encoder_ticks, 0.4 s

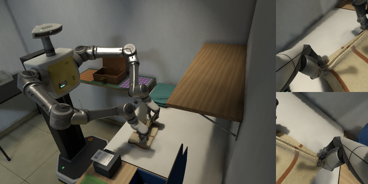R joints 73 33 -88 83 51 -61 79, 738 -60 71, -16 0 -99, 99 1 -16, 1, tips 17 41 135, 26 57 137, 6 59 136, -12 52 132. L joints 82 43 -109 93 52 -46 91, 716 143 65, -16 0 -99, -99 0 16, 0, tips 17 -39 135, 26 -54 136, 10 -57 137, -11 -51 131. Torso joints 726. Base. Camera 1159 -753 904, -44 74 -52, 88 46 -10
2874,2419,1049,2995,2629,1356,2943,1,17,41,135,26,57,137,6,59,136,-12,52,132,2985,2539,807,3106,2640,1521,3081,0,17,-39,135,26,-54,136,10,-57,137,-11,-51,131,726,0,0,2048

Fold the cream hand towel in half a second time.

2872,2391,1051,2925,2674,1375,2890,0,23,83,113,19,30,123,6,45,128,-11,52,132,2985,2509,805,3045,2716,1540,3016,0,23,-84,111,18,-30,123,5,-42,128,-11,-51,132,726,0,0,2048
